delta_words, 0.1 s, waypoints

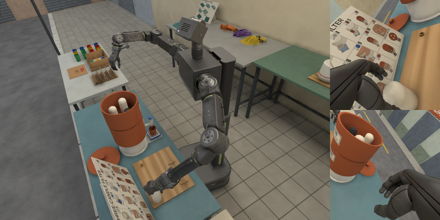R -420 672 1256, 0 100 0, -49 0 -87, 22, tips 13 22 105, 20 57 105, 5 56 105, -8 34 56, -18 33 50. L -171 1029 503, 0 100 0, 98 0 -21, 64, tips 12 0 104, 20 -77 106, 6 -77 106, -8 -34 55, -18 -33 50. Base. Camera 1858, -7 66 75, 99 11 0

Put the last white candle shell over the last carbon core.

R right 0 tipaway 0 open 1t500498499i500500500r500500500l500500499 L down 24 near 1 tipaway 0 open 1t500499500i500500500m500500500r500500500l500500500 B500500500
